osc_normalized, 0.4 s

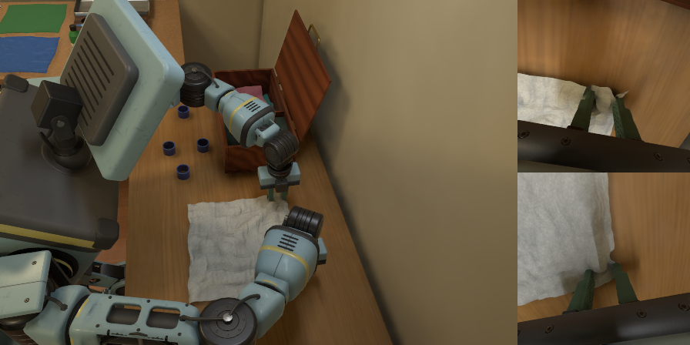R 612 -142 24, 7 -9 -99, 100 0 7, 28. L 611 115 24, 6 0 -100, 100 -1 6, 28. Base. Camera 356 -593 959, 17 65 -74, 98 -18 7

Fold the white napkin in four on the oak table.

[0.158, -0.008, 0.041, 0.000, 0.000, 0.000, 0.49, 0.158, 0.045, 0.037, 0.000, 0.000, 0.000, 0.49, 0.000, 0.000, 0.000]
